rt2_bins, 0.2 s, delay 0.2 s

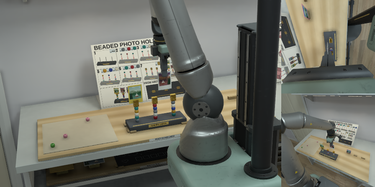R 46 -397 212, 0 0 -100, -3 100 0, 0. Base. Camera 416 990 682, -18 -92 -36, -97 22 -6

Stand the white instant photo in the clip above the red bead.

0 137 131 124 128 128 128 255 128 128 128
